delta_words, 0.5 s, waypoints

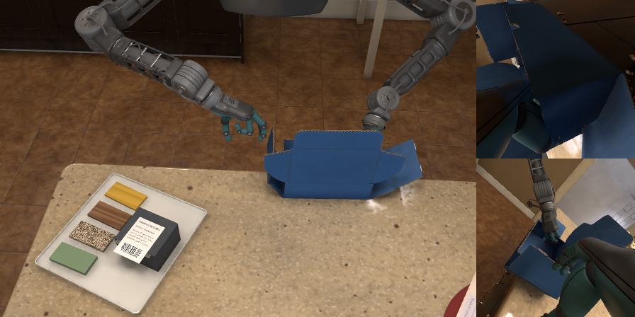R -2 991 996, 16 97 -16, 98 -18 -12, 73, tips 15 3 124, 24 90 125, 7 91 125, -10 40 66. L 332 1098 939, 23 49 -84, 97 -12 19, 0, tips 11 -38 124, 24 -50 123, 6 -50 125, -10 -43 56. Base. Camera 1150, -1 74 68, 100 2 0

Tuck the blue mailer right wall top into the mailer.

R left 3 down 34 near 16 tipnear 1 ccw 7 close 1t500500500i500500500m500500500r500500500 L right 3 down 6 tipnear 1t509461478i495515492m498517489r500500500
